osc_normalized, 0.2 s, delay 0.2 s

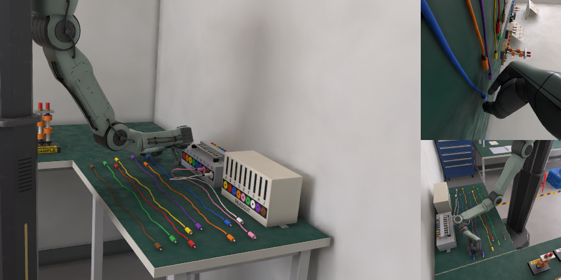R 673 132 24, 61 59 -53, -68 74 4, 9, tips 19 36 148, 21 76 150, 8 52 89, -13 48 80. Base. Camera -918 -1265 663, 80 54 -26, 58 -81 8

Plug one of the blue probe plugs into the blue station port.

[0.000, 0.000, -0.013, 0.000, 0.000, 0.000, 0.86, 0.000, 0.006, -0.002, 0.000, 0.000, 0.000, 0.000, 0.000, 0.000, 0.000, 0.000, 0.000, 0.000, 0.000, 0.000]
